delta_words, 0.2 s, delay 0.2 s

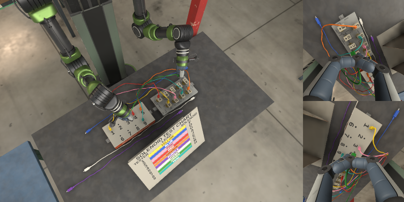R -125 947 291, 2 100 0, -93 2 38, 0, tips 0 -14 146, 12 -21 98, -12 6 142. L 167 935 538, 5 99 -11, 3 -11 -99, 0, tips 0 14 146, 12 22 98, -12 -7 143. Base. Camera 1979, 1 93 38, 100 -1 0

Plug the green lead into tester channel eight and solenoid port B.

R right 37 down 77 near 10 tipaway 11 ccw 5 tipright 17t500512495i500500500m500484491 L left 53 down 78 near 29 tipnear 10 tipleft 18t500487495i500500499m500517490 B500500500
